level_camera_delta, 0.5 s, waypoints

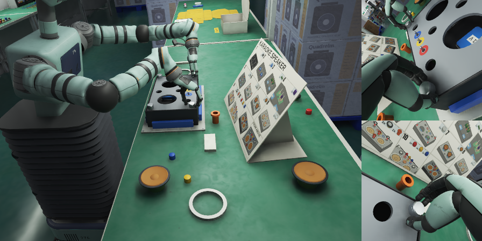R -7 516 910, 0 100 -1, 92 0 -39, 31, tips 12 18 104, 18 61 106, 3 62 106. L 10 515 1188, 0 100 0, -13 0 99, 30, tips 16 -19 104, 18 -62 105, 3 -62 105. Base. Camera 612, -5 54 84, 100 9 0

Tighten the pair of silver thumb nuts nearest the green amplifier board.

R501500498500470499501t500499500i500501500m500501500 L500500500499497500502t497502500i500500500m500500500 B500500500
